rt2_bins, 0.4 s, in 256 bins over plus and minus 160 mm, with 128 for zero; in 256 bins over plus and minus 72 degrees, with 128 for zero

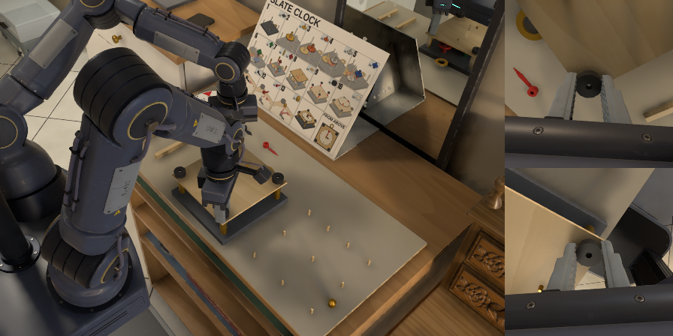R 346 -200 96, 0 0 -100, -82 -58 0, 25. L 505 -39 97, 0 0 -100, -81 58 0, 25. Base. Camera -46 -748 914, 46 53 -71, 76 -65 1

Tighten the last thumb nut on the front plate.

0 128 128 128 128 128 37 255 128 128 128 128 128 38 255 128 128 128
